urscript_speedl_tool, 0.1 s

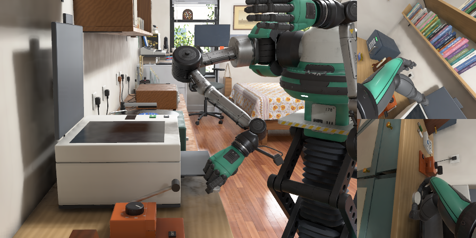R 100 431 1045, -43 85 29, -56 0 -83, 20, tips 17 22 106, 17 72 108, 6 44 67, -10 41 60, -21 40 55. L 170 -70 885, -95 4 30, 30 3 95, 96, tips 15 12 123, 21 -106 124, 4 -106 125, -13 -107 122, -28 -104 102. Camera 468, 0 20 98, 100 0 0

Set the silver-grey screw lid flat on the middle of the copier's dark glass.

speedl(in_tool([0.001, 0.000, -0.011, 0.00, 0.00, 0.00]), a=5) # right
rq_move(210) # right
set_thumb([0.000, 0.000, 0.000]) # right
set_index([0.000, 0.000, 0.000]) # right
set_middle([0.000, 0.000, 0.000]) # right
set_ring([0.000, 0.000, 0.000]) # right
set_little([0.000, 0.000, 0.000]) # right
speedl(in_tool([0.000, 0.000, 0.000, 0.00, 0.00, 0.00]), a=5) # left
rq_move(0) # left
set_thumb([0.000, 0.000, 0.000]) # left
set_index([0.000, 0.000, 0.000]) # left
set_middle([0.000, 0.000, 0.000]) # left
set_ring([0.000, 0.000, 0.000]) # left
set_little([0.000, 0.000, 0.000]) # left
